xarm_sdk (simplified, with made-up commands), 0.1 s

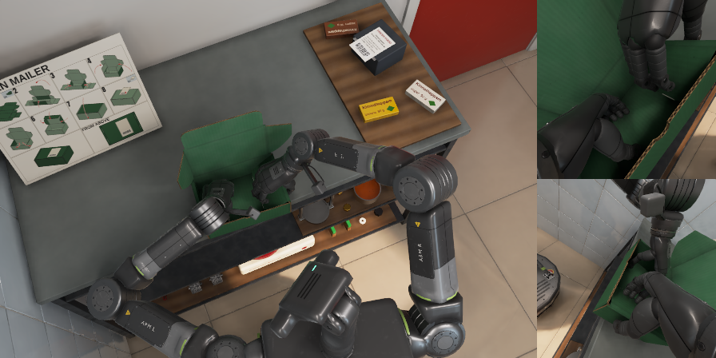R 478 51 916, 1 -4 -100, -15 99 -4, 50, tips 16 14 125, 21 79 125, 4 81 125, -12 76 122, -27 78 109. L 485 187 878, -2 1 -100, -98 21 2, 60, tips 15 -9 125, 21 -84 126, 4 -85 125, -12 -85 122, -27 -87 110. Base. Camera -51 112 2191, 41 -3 -91, -17 -98 -4
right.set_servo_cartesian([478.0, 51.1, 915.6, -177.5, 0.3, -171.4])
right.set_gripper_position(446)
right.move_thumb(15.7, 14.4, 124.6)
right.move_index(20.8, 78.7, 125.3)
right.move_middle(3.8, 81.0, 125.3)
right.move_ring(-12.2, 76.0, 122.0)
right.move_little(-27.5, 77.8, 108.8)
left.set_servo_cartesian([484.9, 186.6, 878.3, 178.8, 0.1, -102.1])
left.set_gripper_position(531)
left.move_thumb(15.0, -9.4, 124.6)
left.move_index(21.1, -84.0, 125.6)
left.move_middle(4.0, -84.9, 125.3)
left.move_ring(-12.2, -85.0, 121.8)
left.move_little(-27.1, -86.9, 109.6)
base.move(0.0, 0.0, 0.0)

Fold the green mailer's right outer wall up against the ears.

right.set_servo_cartesian([479.7, 49.0, 913.6, -176.0, -0.1, -171.4])
right.set_gripper_position(366)
right.move_thumb(14.8, 18.4, 123.6)
right.move_index(20.8, 72.6, 124.6)
right.move_middle(3.8, 76.0, 124.3)
right.move_ring(-12.2, 72.0, 122.0)
right.move_little(-27.5, 74.8, 108.8)
left.set_servo_cartesian([483.4, 188.0, 869.8, 177.0, 0.1, -102.0])
left.set_gripper_position(547)
left.move_thumb(14.9, -9.3, 124.5)
left.move_index(21.2, -85.0, 126.0)
left.move_middle(3.8, -86.9, 126.8)
left.move_ring(-12.2, -84.8, 121.7)
left.move_little(-27.1, -86.8, 109.6)
